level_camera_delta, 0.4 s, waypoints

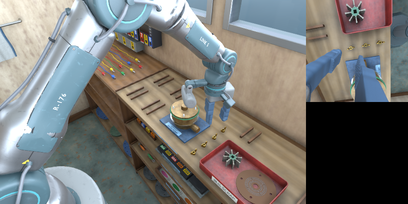R 169 554 549, -1 100 0, -99 -1 -15, 39. Base. Camera 676, -5 64 77, 100 8 0

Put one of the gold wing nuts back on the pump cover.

R507566492500447499500 B500500500
